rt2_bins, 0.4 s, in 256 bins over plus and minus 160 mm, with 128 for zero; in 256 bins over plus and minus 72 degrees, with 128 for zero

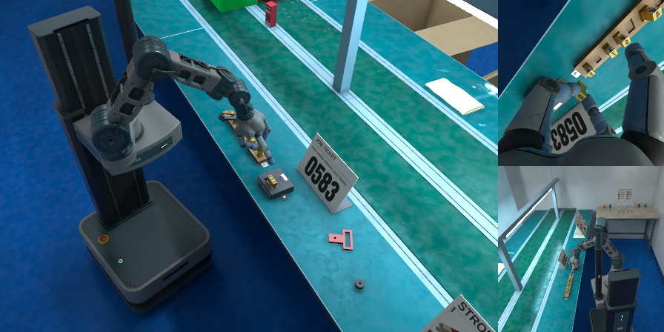R 392 348 862, 8 29 -95, 25 92 30, 9, tips 0 -14 157, 97 0 156, 0 13 157, -98 0 156. Base. Camera 1215 -433 1935, -51 46 -72, 66 75 0

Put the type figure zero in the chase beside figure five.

0 182 109 118 104 135 127 255 128 128 128 128 128 128 128 128 128 128 128 128 128 128 128
